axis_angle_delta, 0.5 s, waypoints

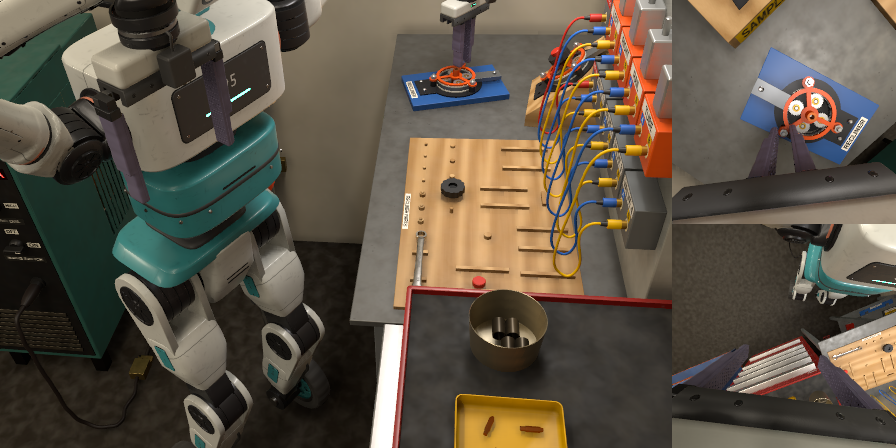R 330 -230 451, 0 0 -100, 0 100 0, 128. L 119 784 57, 0 0 -100, -15 -99 0, 21. Base. Camera 944 -629 954, -51 55 -66, 77 63 -7

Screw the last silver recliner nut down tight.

right position: 0.0 -0.1 0.0; rotation: -0.98 -0.11 -0.14 0.4
left position: -0.1 0.0 0.0; rotation: 0.02 0.00 1.00 19.0; gripper: 0.0
base: 0.0 0.0 0.0
